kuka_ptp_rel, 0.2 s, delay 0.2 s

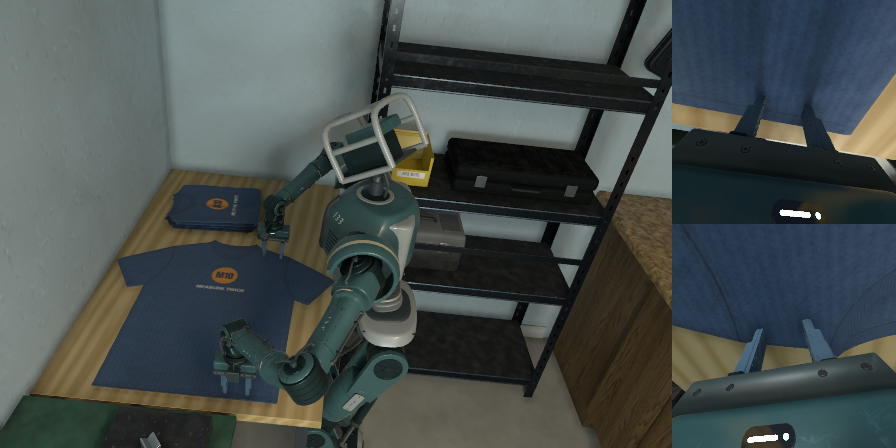R joints 57 73 -88 119 -114 70 -39, 334 -313 814, 0 0 -100, 100 -1 0, 50. L joints 62 69 -92 118 67 -71 -37, 346 300 815, 0 1 -100, -100 0 0, 50. Torso joints 417. Base. Camera 148 1272 2025, -2 -83 -55, -99 -4 9

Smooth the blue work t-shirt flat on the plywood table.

R: PTP_REL {A1 1.70, A2 -0.36, A3 -2.37, A4 -0.60, A5 0.12, A6 -0.89, A7 0.13}
R: GRIP(49.9)
L: PTP_REL {A1 -0.21, A2 -0.36, A3 -0.09, A4 -0.47, A5 -0.13, A6 0.19, A7 -0.03}
